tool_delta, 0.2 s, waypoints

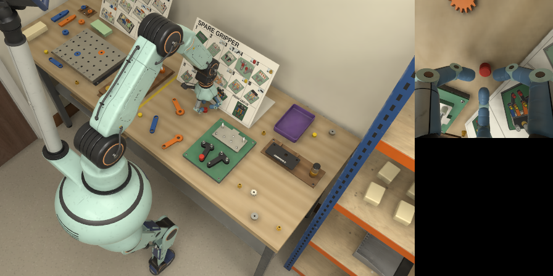R -2 1295 1016, 0 100 -1, 65 1 76, 30, tips 0 -23 132, 20 12 133, -20 11 132. Base. Camera 1322, 0 83 55, 100 0 0

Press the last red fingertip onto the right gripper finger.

R500500500499500500501t500500500i500499499m500500500 B500500500
